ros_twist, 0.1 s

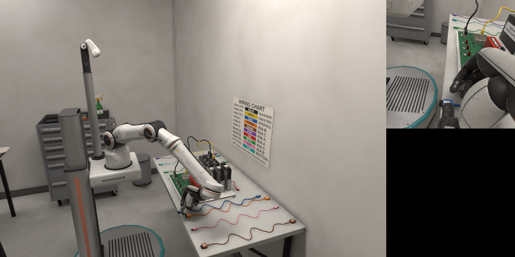R 351 -393 26, -42 21 -88, 26 96 10, 11, tips 25 43 154, 25 90 157, 9 62 106, -14 57 94, -30 55 85. Base. Camera 36 -1452 814, 33 90 -29, 94 -34 -1

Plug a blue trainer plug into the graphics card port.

twist: {linear: {x: 0.000, y: 0.011, z: -0.064}, angular: {x: 0.00, y: 0.00, z: 0.00}}
gripper: {position: 0.011}
thumb: {thumb_x: 0.000, thumb_y: 0.000, thumb_z: 0.000}
index: {index_x: 0.000, index_y: 0.000, index_z: 0.000}
middle: {middle_x: 0.000, middle_y: 0.000, middle_z: 0.000}
ring: {ring_x: 0.000, ring_y: 0.000, ring_z: 0.000}
little: {little_x: 0.000, little_y: 0.000, little_z: 0.000}
cmd_vel: {linear: {x: 0.000, y: 0.000}, angular: {z: 0.00}}
